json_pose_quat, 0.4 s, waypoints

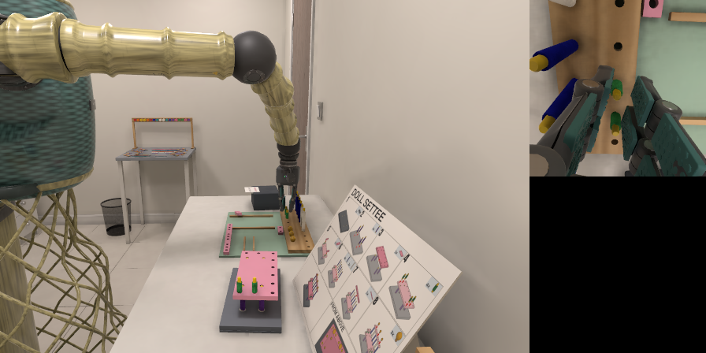R 803 113 73, -1 0 -100, -88 47 1, 20. Base. Camera 412 -1042 493, 25 94 -25, 97 -25 0
{"arm": {"position": [0.803, 0.113, 0.073], "rotation": [0.004, 0.517, -0.856, -0.001], "gripper": 0.020}, "base": [0.000, 0.000, 0.000]}

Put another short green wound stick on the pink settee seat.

{"arm": {"position": [0.803, 0.113, 0.043], "rotation": [0.001, 0.516, -0.857, 0.000]}}
